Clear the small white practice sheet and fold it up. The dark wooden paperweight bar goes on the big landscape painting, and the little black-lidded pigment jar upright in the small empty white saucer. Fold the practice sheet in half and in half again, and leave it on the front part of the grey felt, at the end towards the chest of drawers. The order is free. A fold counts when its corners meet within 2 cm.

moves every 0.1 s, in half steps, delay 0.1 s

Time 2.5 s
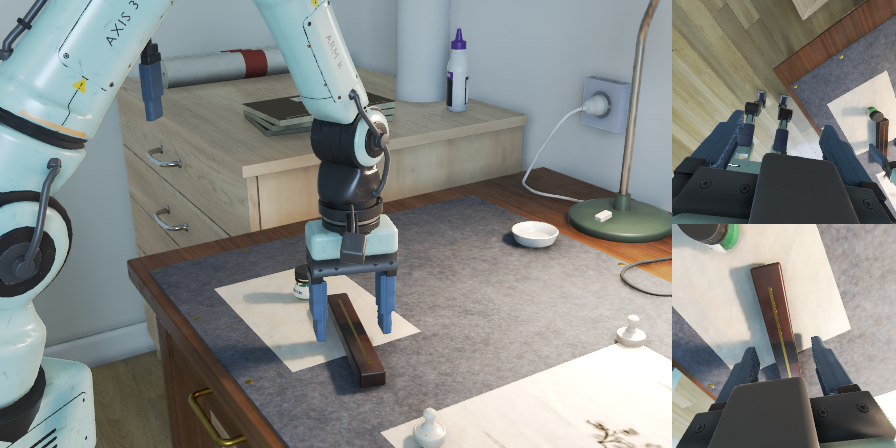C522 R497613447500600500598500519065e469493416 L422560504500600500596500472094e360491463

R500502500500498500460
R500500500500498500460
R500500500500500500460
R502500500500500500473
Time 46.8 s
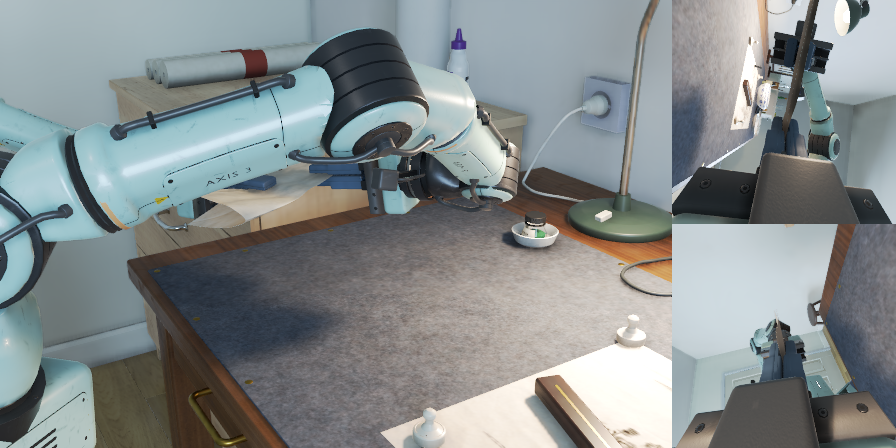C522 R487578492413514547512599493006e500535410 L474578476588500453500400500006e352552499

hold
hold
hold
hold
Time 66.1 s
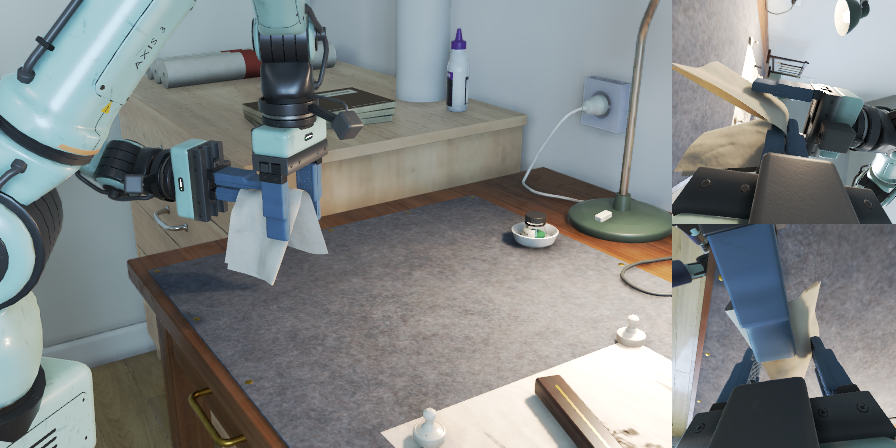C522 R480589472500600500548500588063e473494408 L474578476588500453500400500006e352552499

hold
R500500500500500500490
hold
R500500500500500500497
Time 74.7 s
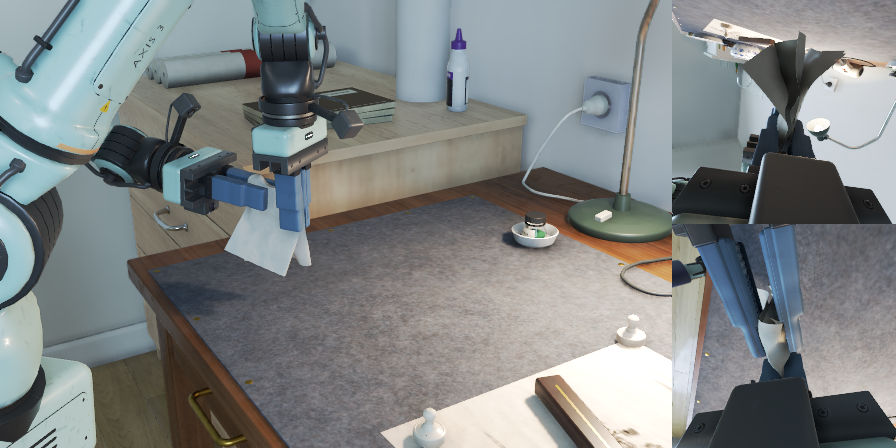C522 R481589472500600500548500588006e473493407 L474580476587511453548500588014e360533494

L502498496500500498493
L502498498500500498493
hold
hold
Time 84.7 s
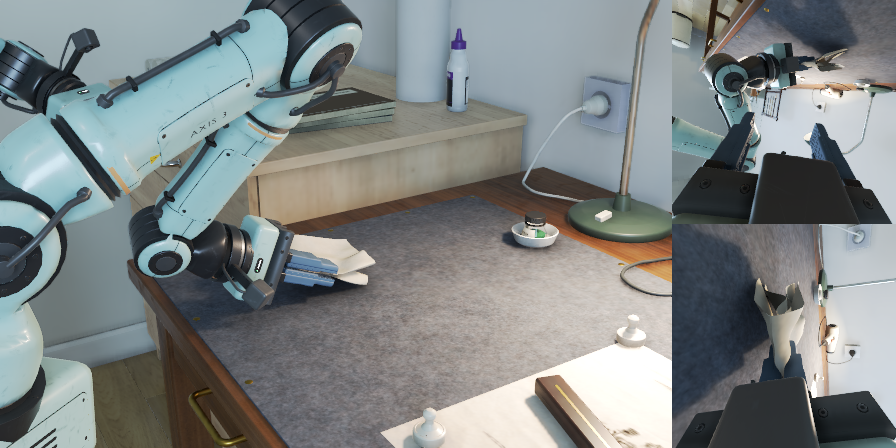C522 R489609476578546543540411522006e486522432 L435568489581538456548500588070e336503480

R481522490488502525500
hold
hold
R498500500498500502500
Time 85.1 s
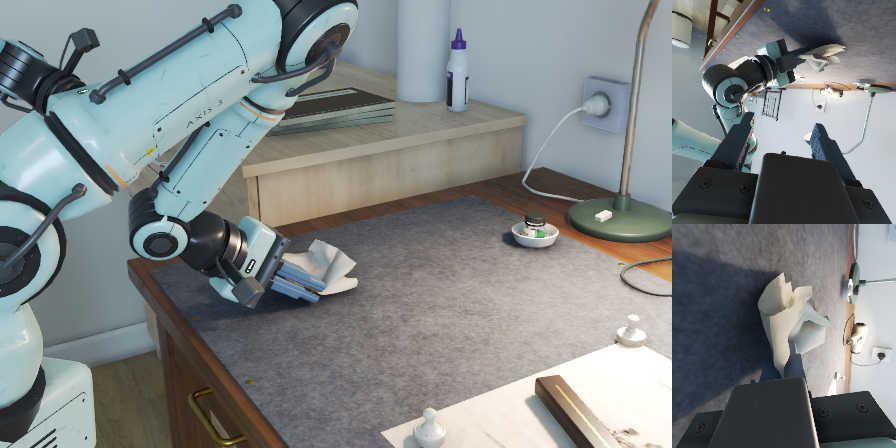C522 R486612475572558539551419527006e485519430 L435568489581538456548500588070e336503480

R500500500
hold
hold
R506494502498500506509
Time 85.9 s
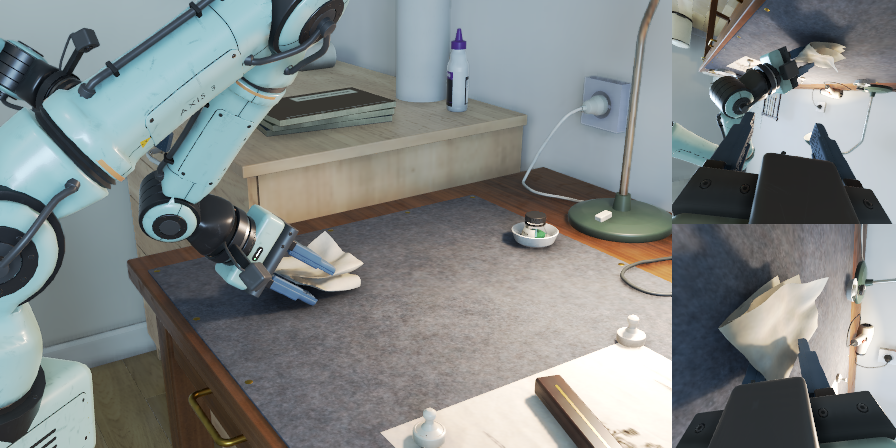C522 R489609476568564536557423531053e483511425 L435568489581538456548500588070e336503480

R510500503475500544515
R506498500475500544500
R494502496476500546504
R481498490479498544500
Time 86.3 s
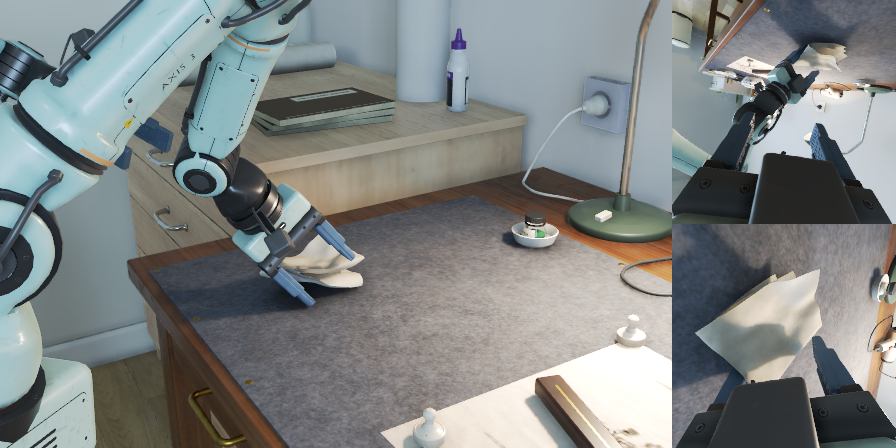C522 R490609476551582526572443539070e478502418 L435568489581538456547500588070e336503480

R467494487481498543500
R454488478479500542500
R448478476479500544490
R448464474479500544500
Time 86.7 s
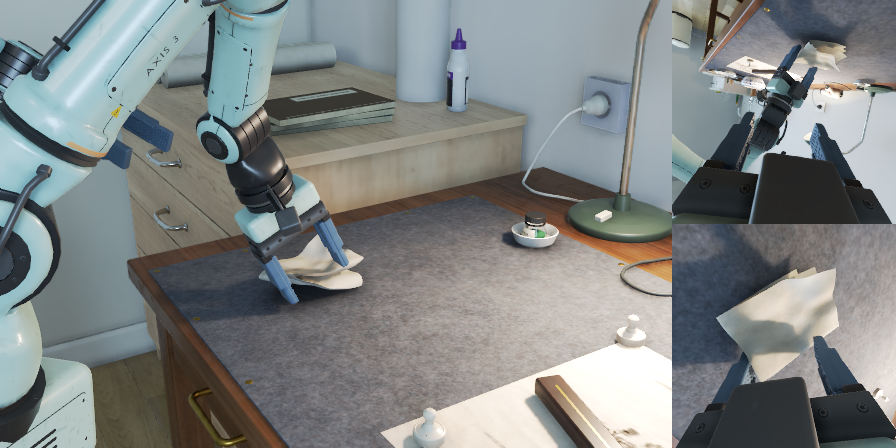C522 R485607473531594516582465545065e474497414 L435568489581538456548500588070e336503480

R452456476479500542475
R459450483481500541500
R471452490483500535500
R482464495488498525500
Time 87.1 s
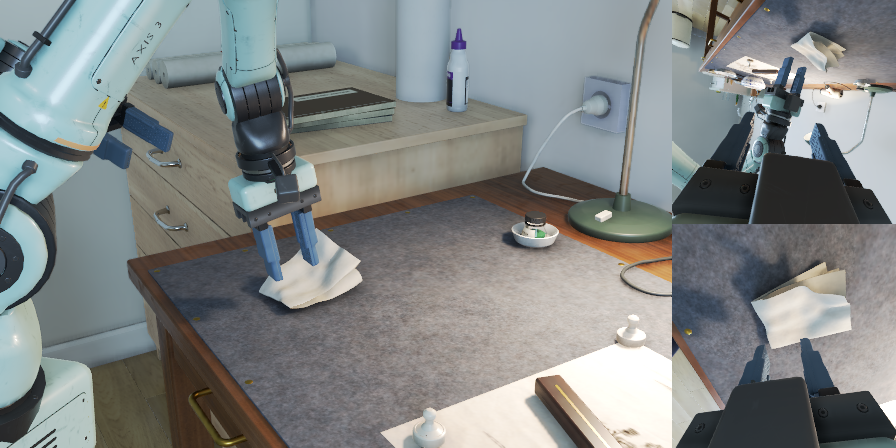C522 R478600470511599505588488547040e471493410 L435568489581538456548500588070e336503480

hold
hold
hold
R498500500
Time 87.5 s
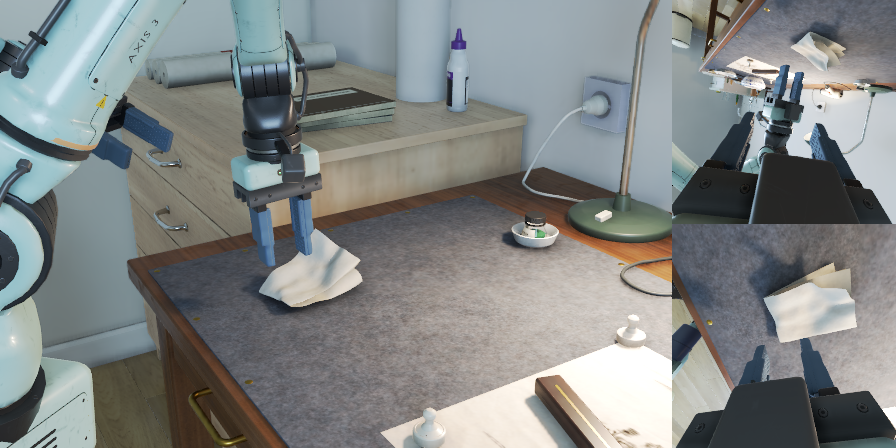C522 R477598470505600502588494548040e471493410 L435568489581538456547500588070e336503480

hold
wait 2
R502502504500512500492
R505502508500526502500
R511504517500548502500
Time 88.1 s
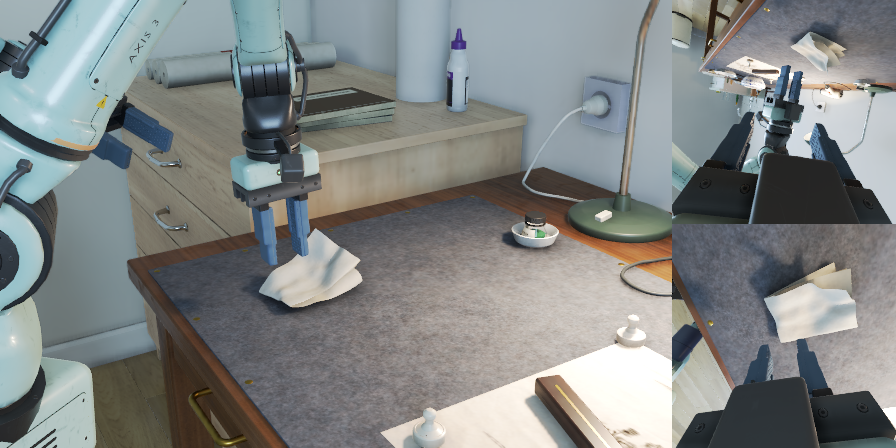C522 R477598470505600502590495544032e471493410 L435568489581538456547500588070e336503480

R516504523500566504500
R520506530502580502500e523524520
R519506534502588504500
R519508536502592502500
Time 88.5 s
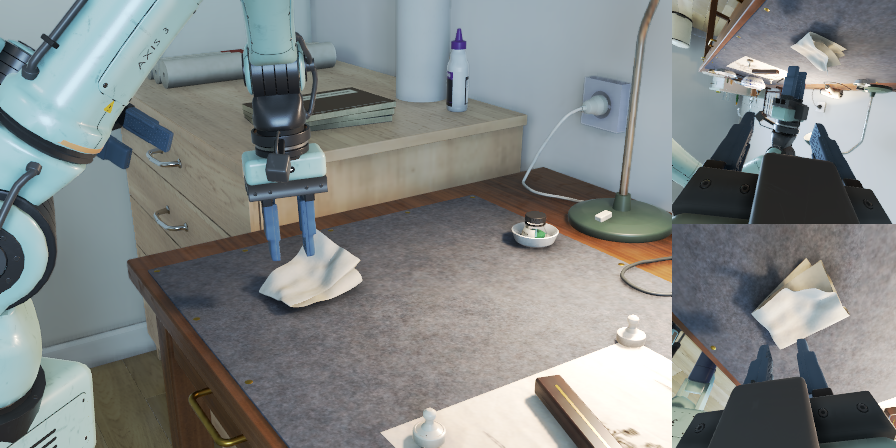C522 R480599474504600501600496508032e474496413 L435568489581538456547500588070e336503480

R521508536500594504500
R521506536500596504500
R521506534500596504500
R520506532502594502500
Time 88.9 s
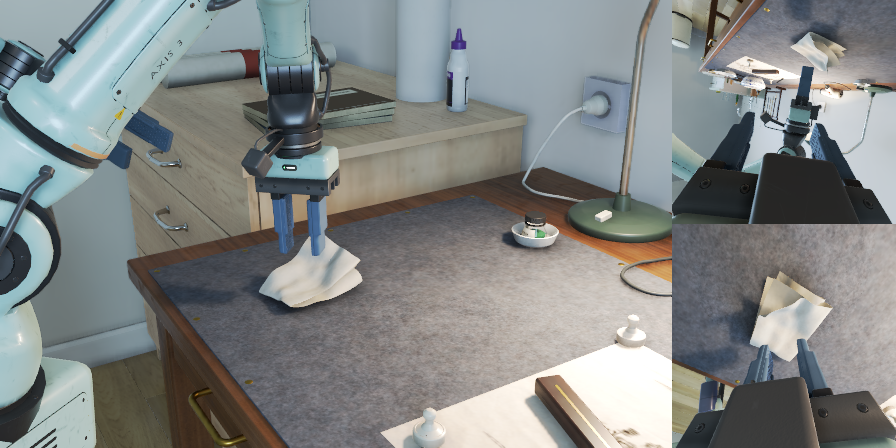C522 R483600480502600500591498459032e477500417 L435568489581538456547500588070e336503480

R518510529502588502500
R514522525502568502500
R511536519500548502500
R507552511e522534522
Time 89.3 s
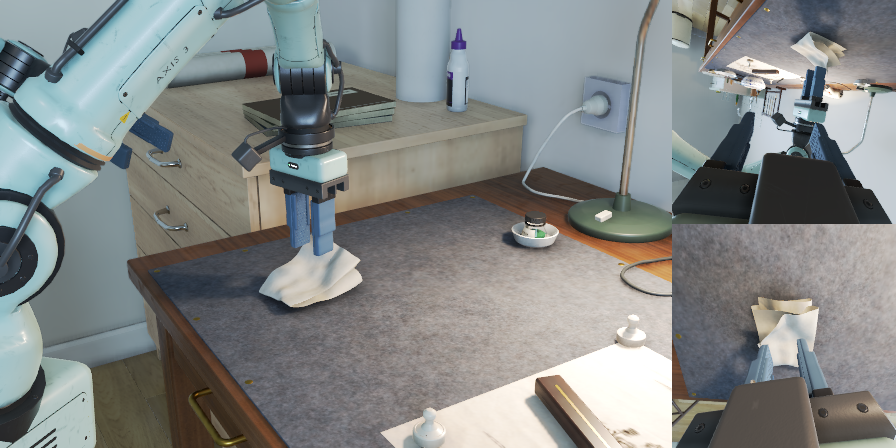C522 R485602484500600500568500426032e478503421 L435568489581538456547500588070e336503480

R504562504500512500500e523538520
R500562502e523536518
R500556500
R500546500
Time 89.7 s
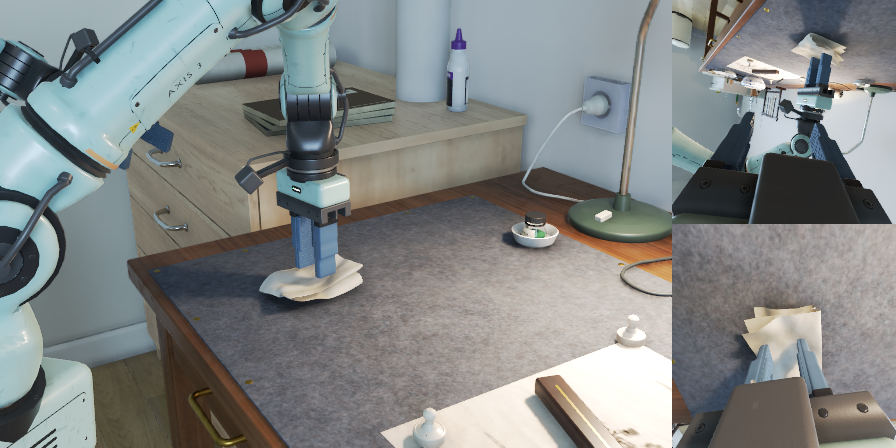C522 R486611484500600500564500423032e481508424 L435568489581538456547500588070e336503480

R500538500
R500526500
R500514500
R500496500
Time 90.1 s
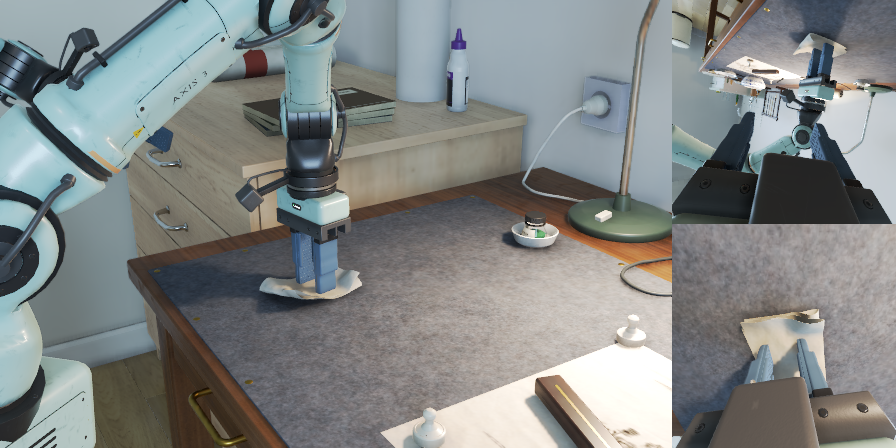C522 R486615484500600500564500423032e482510426 L434568489582538456547500588070e336503480

R502482500500500500490
R511470509500500500490
R523462518500500500490
R532476527500500500490
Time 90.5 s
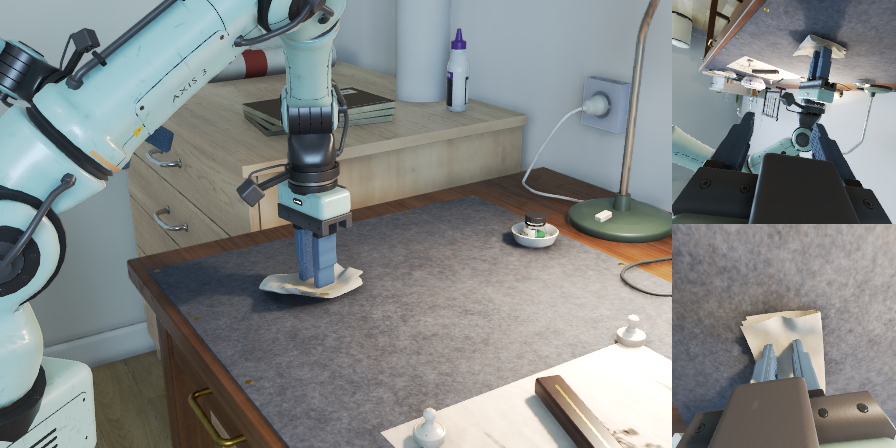C522 R487612485500600500564500423017e481509425 L435568489581538456548500588070e336503480

R534500529500500500492
R526520522
R515528513
R508530505
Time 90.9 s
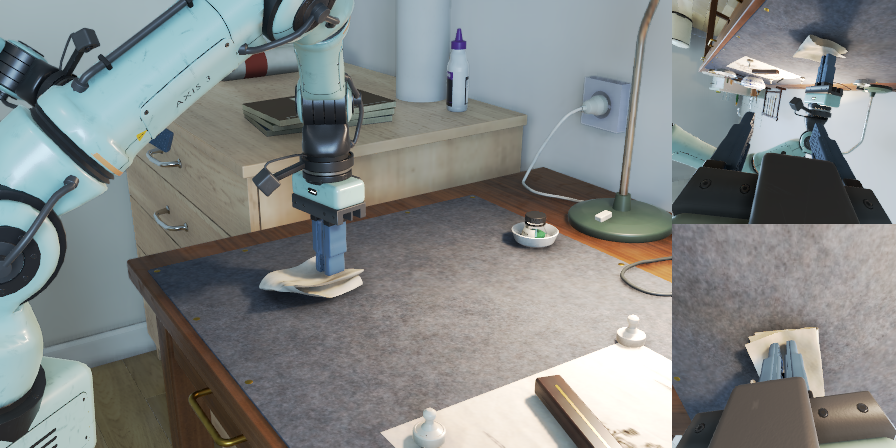C522 R491613489500600499564499423008e483513427 L435568489581538456547500588070e336503480

R502528502
hold
R500508500500500500505
R500496500
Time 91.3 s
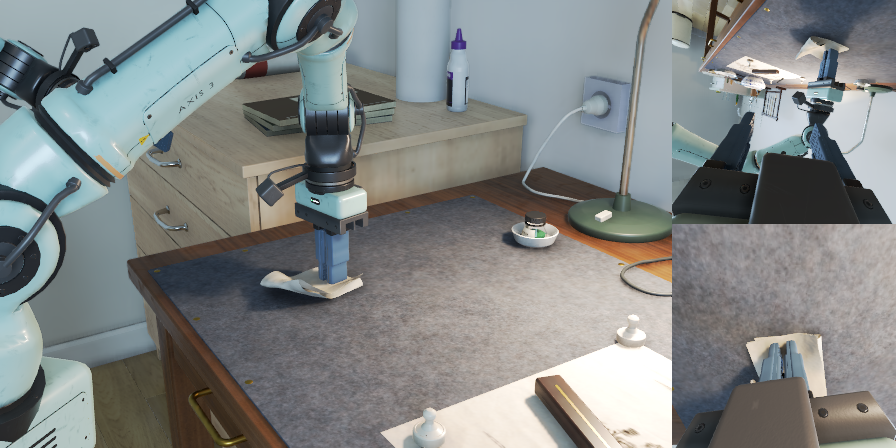C522 R492615489500600500564499423008e484514428 L434568489582538456547500588070e336503480

R500482500500500500540
R500476500500500500540
R500476500502500500540
R500494500500500500540
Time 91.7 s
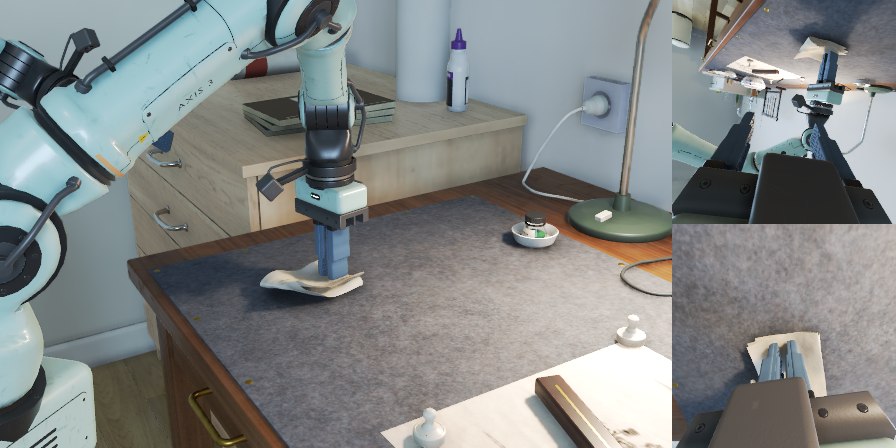C522 R492612489500600500564500423041e483513427 L435568489581538456548500588070e336503480

R500514500500500500512
R500526500
R500528500
hold
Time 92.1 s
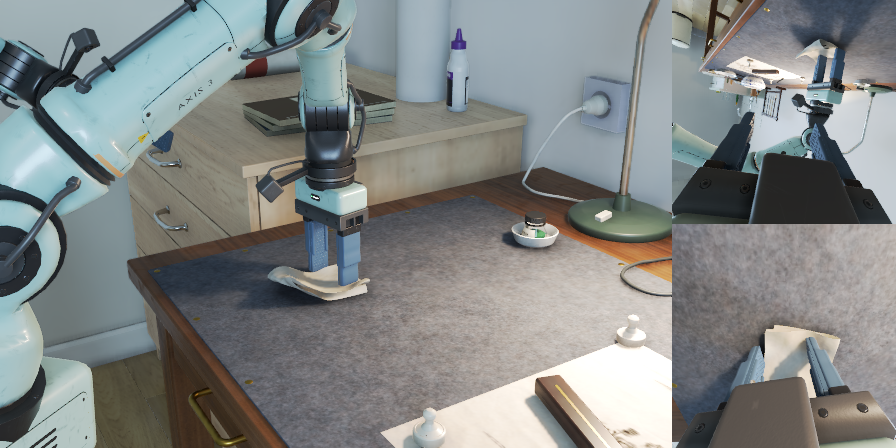C522 R492615489500600500564499423053e483514428 L435568489581538456547500588070e336503480

R500510500
R500492500
R500470500
R500440500e492472477
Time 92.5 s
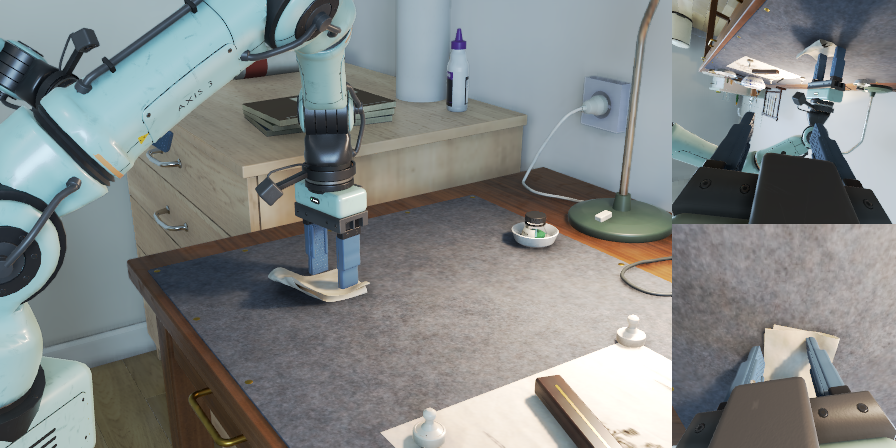C522 R492614489501600499564499423053e483513428 L435568489581538456547500588070e336503480

R500416500
R500412500
R500422500
R500446500
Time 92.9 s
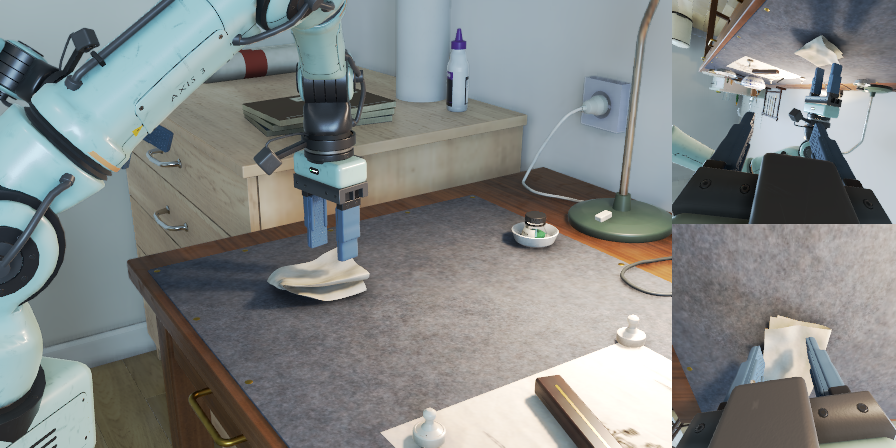C522 R492602489501600500564499423053e481508424 L435568489581538456548500588070e336503480

hold
hold
hold
hold
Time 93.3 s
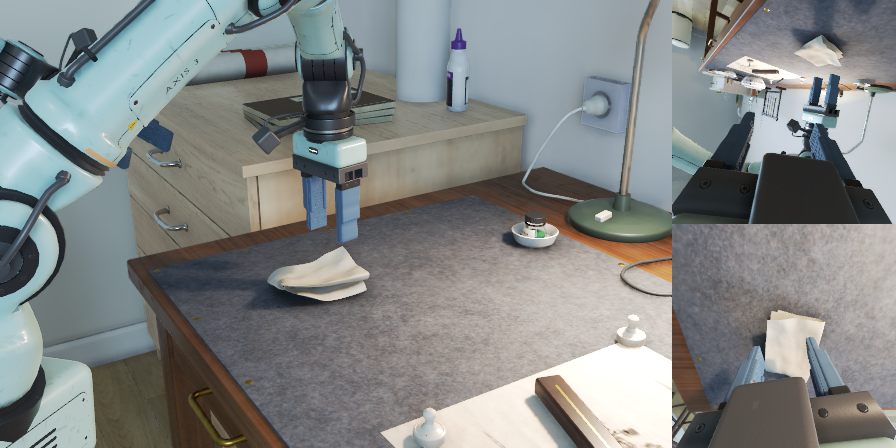C522 R492598489500600500564500423053e480506423 L435568489581538456547500588070e336503480

hold
R506508496500512500503
R515518493500524500500
R523532490500540500500
R527542488500546500500
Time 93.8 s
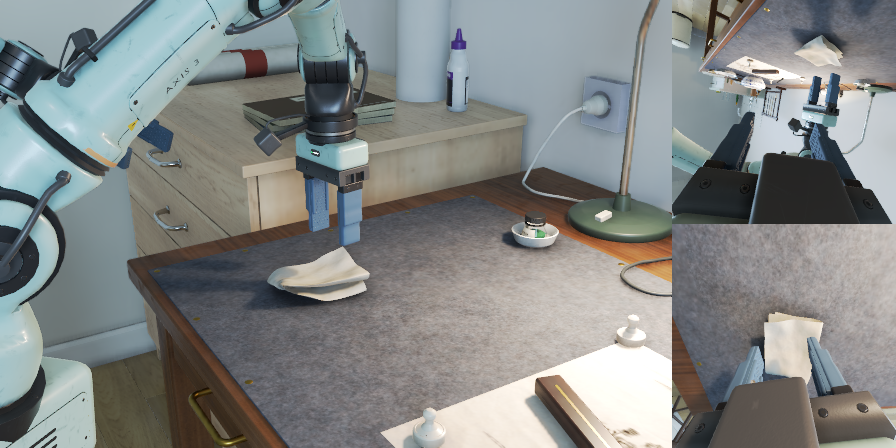C522 R493600488500600500556500417056e480506424 L435568489581538456547500588070e336503480

R521556490500538500500
R515564493
R506564496
R502560498
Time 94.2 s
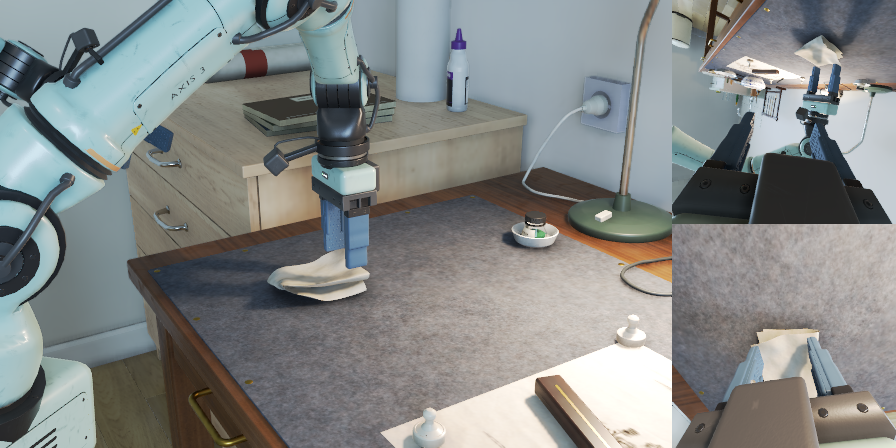C522 R496609487500600500542500409056e482510426 L435568489581538456547500588070e336503480

R500548500
R500540498500500500497
R500526500500500500496
R500512500e508510499
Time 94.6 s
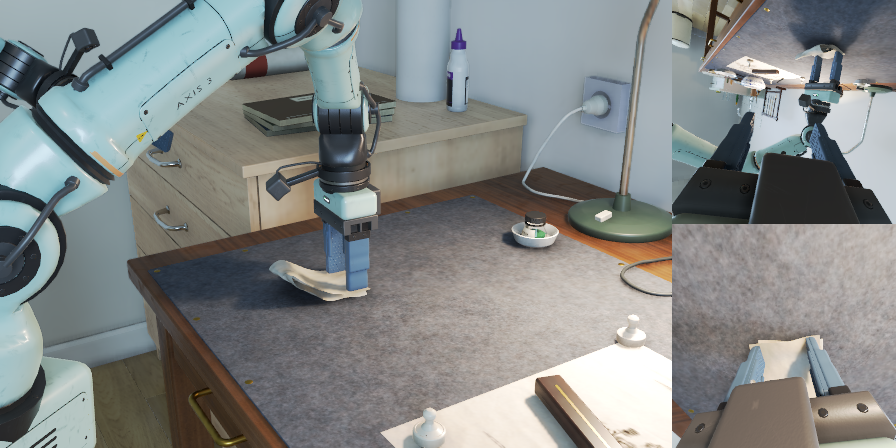C522 R496615487500600500542500409052e483513427 L435568489581538456547500588070e336503480

R500492498500500500503
R500480500500500500490
R500484500500500500490
R500496500500500500490
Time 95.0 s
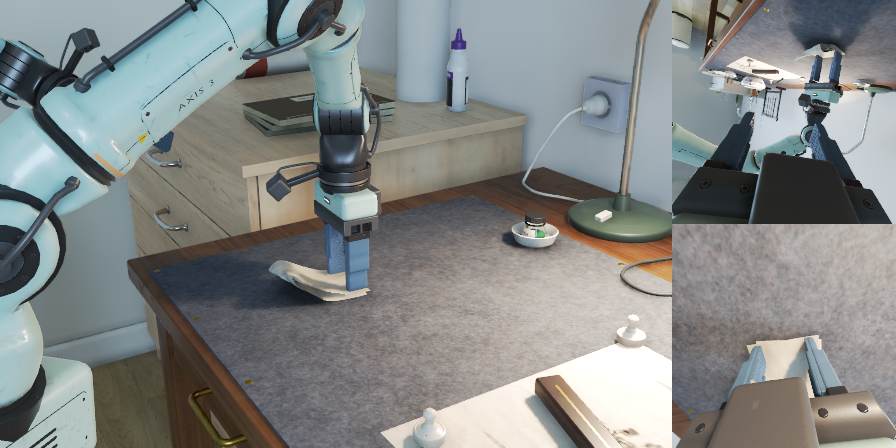C522 R496613487500600500542500409043e484513426 L435568489581538456547500588070e336503480

R500514500500500500490
R500522500500500500490
R500518502
R500508500
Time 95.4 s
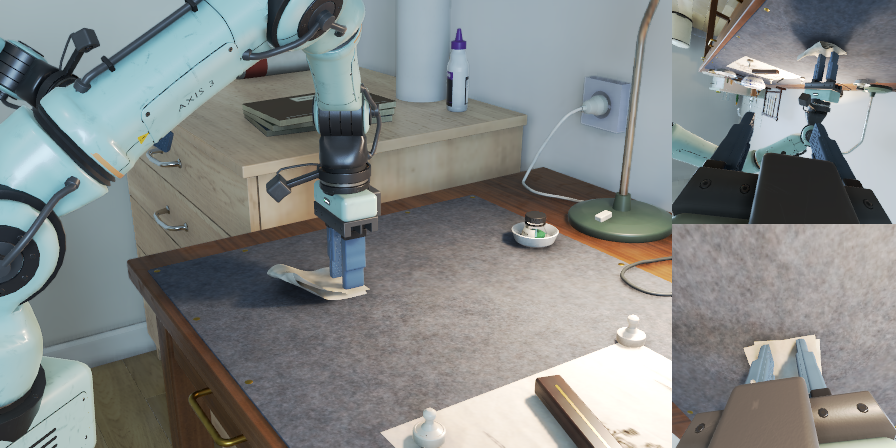C522 R496615487500600500542500409030e484514427 L435568489581538456547500588070e336503480

R500490500
R500468500
R500438500
R500416500
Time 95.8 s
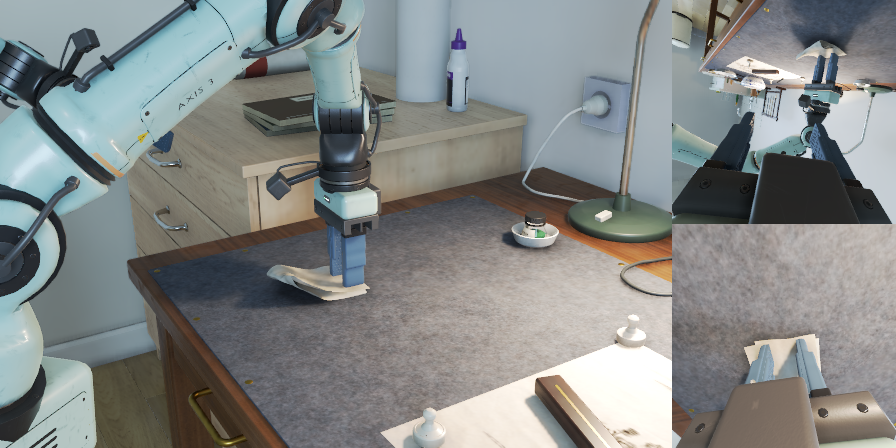C522 R496612487500600500542500409030e483512426 L435568489581538456547500588070e336503480

R500412500
R500422500
R500448500
hold
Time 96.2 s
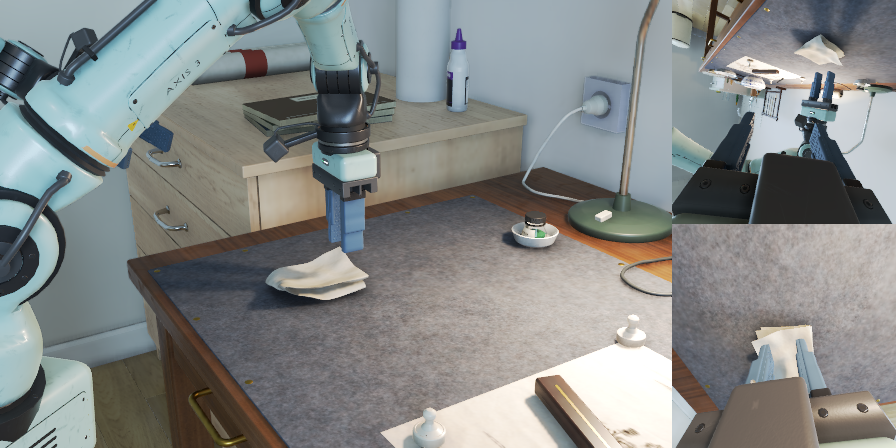C522 R496600487500600500542500409030e480506423 L435568489581538456548500588070e336503480

hold
R500496500
hold
hold
R487504493500500500520
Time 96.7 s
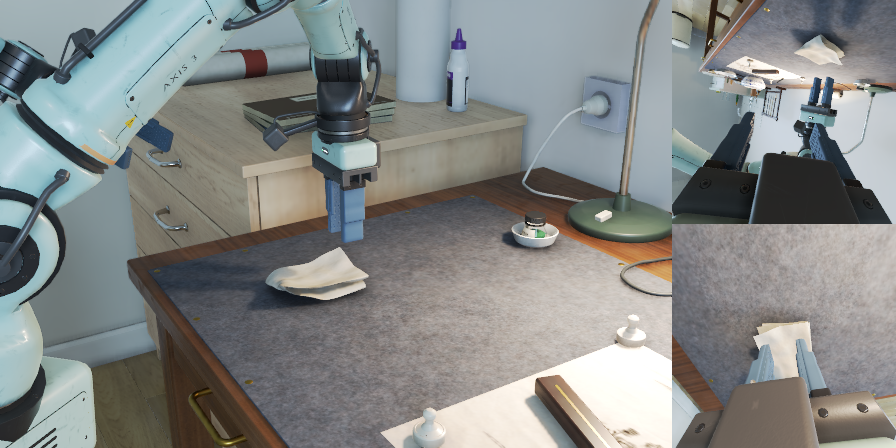C522 R496598487500600500542500409030e479505423 L435568489581538456548500588070e336503480

R471508488
R448514478
R430518471500498500500
R417520463e479472482
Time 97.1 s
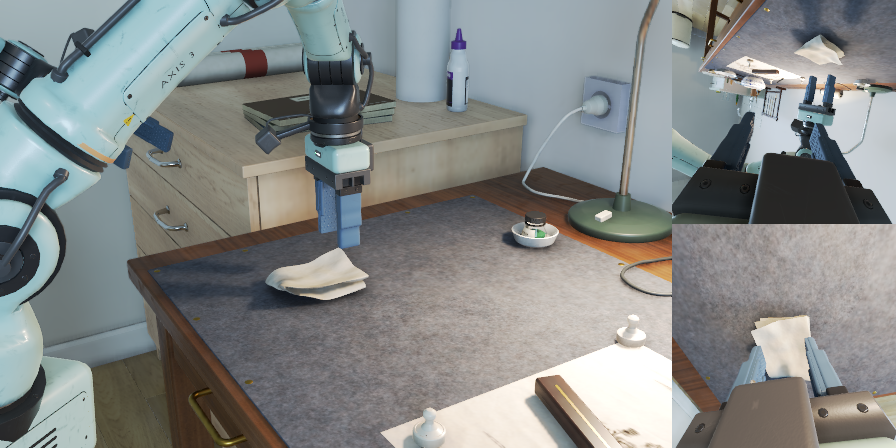C522 R492599485500600500542500409050e477502422 L435568489581538456548500588070e336503480

R413522461
R424530466500498500500
R442538475
R465550485
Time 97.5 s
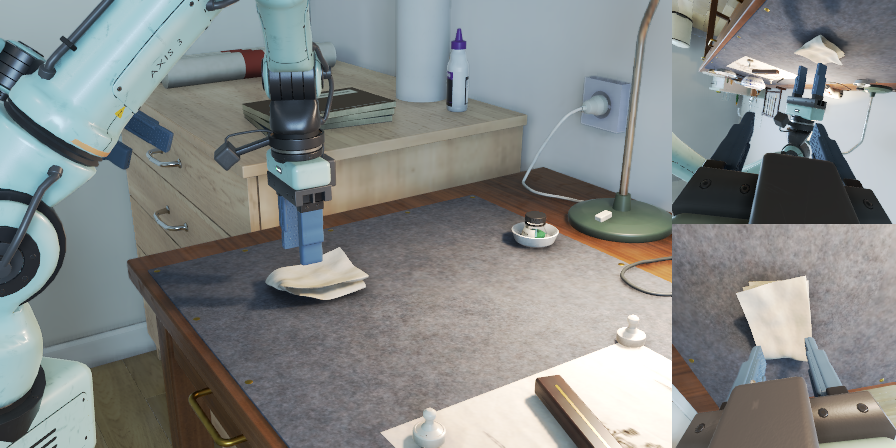C522 R479603480501600500543500410050e475499420 L435568489581538456548500588070e336503480

R483558493
R492556497
R498548498
R498540500
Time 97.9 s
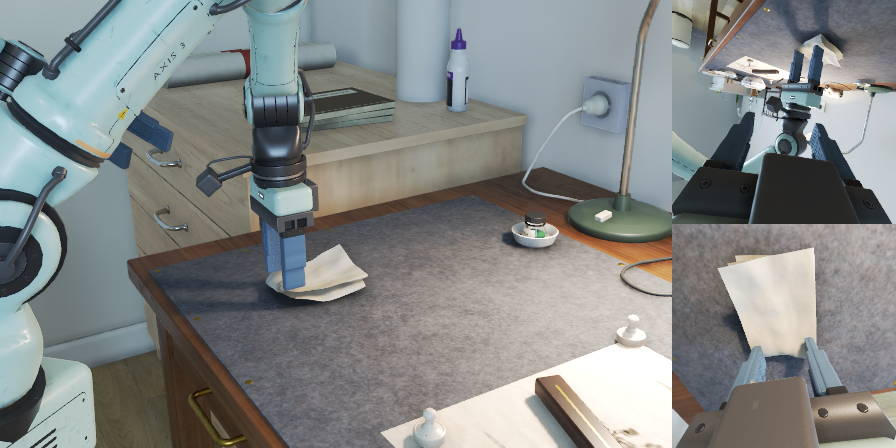C522 R476611478500600500543500410050e477503423 L435568489581538456547500588070e336503480

R500532498
R500522500
R500510500
R500498500
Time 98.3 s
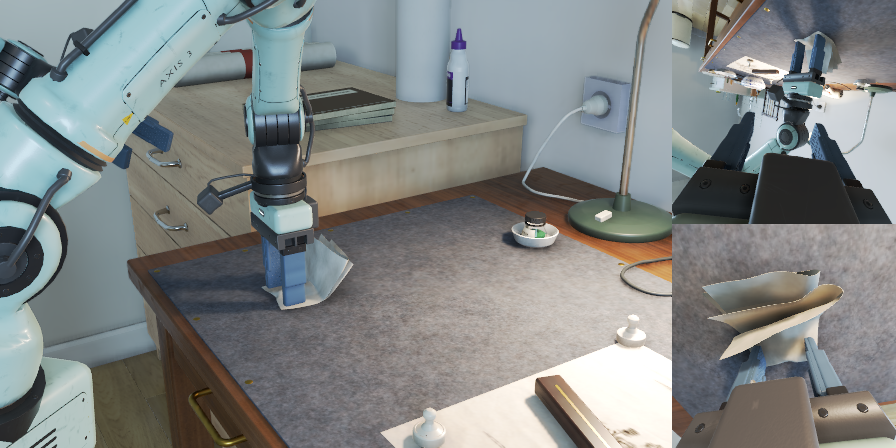C522 R476615478501600500543500410050e478504425 L434568489582538456547500588070e336503480

R500486500500500502490
R500482500500500502490
R500482500500500500490
R500494500500500500490
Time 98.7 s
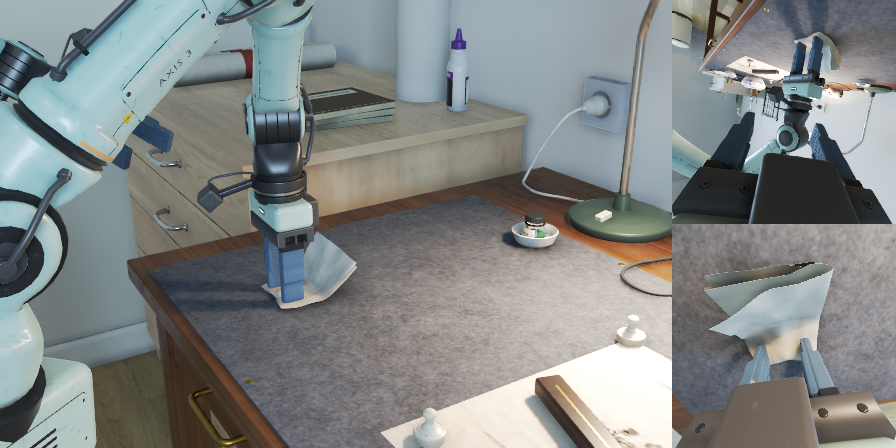C522 R476613478500600500543500410040e477503424 L435568489581538456547500588070e336503480

R500510500500500500490
R500520500500500500490
R500524500500500500490
R500518500500500500494
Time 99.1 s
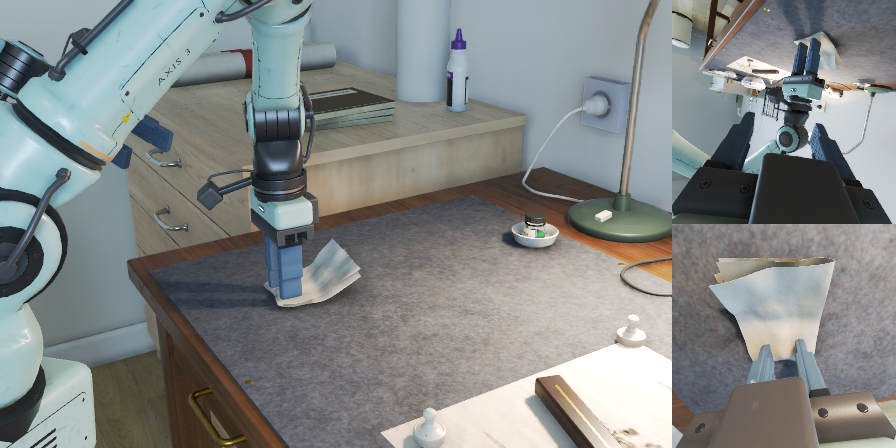C522 R476614478500600500543500410020e477504424 L435568489581538456547500588070e336503480

R500510500
R500494500
R500470500
R500440500e486470471
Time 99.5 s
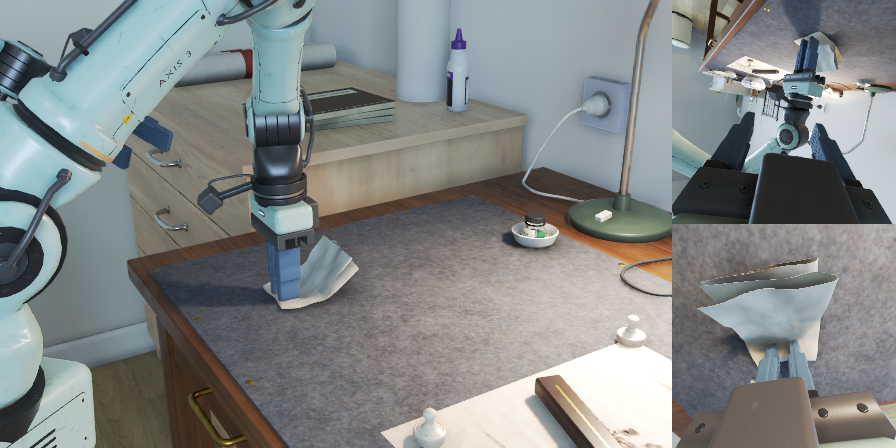C522 R476615478500600499543499410014e477504424 L435568489581538456547500588070e336503480

R500426500
R498442500
R500468500
hold
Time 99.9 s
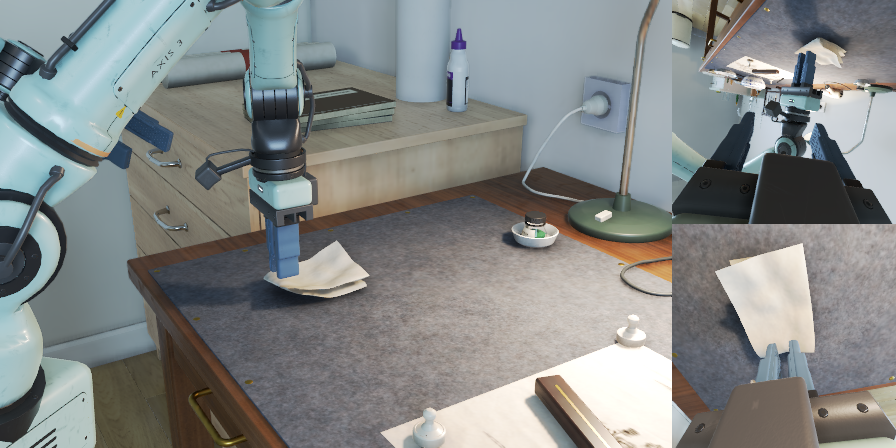C522 R476605478500600500543500410014e475499420 L435568489581538456548500588070e336503480

hold
hold
hold
hold
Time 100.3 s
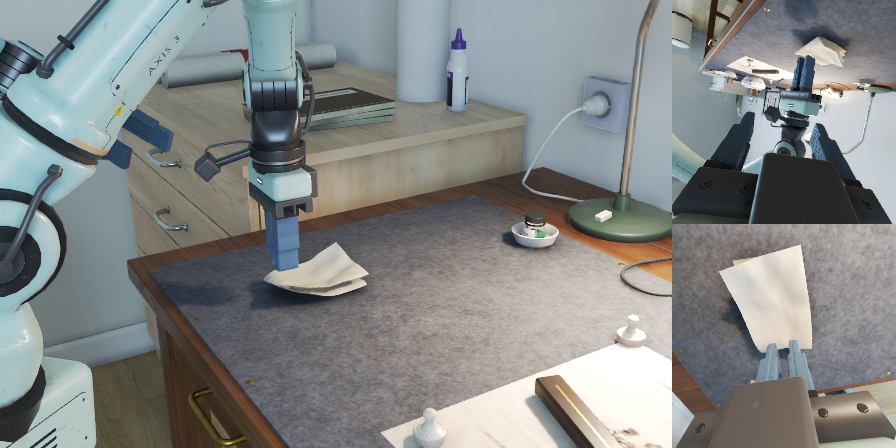C522 R476604478500600500543500410014e474499420 L435568489581538456548500588070e336503480

R500476500
R500454498
R500452498502498500500
hold
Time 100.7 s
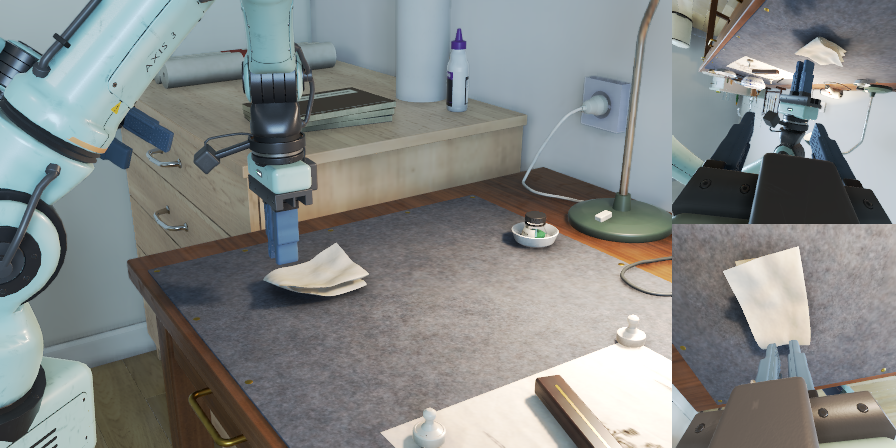C522 R476600478500600500543500410014e473496418 L435568489581538456548500588070e336503480

hold
R500496500
hold
hold
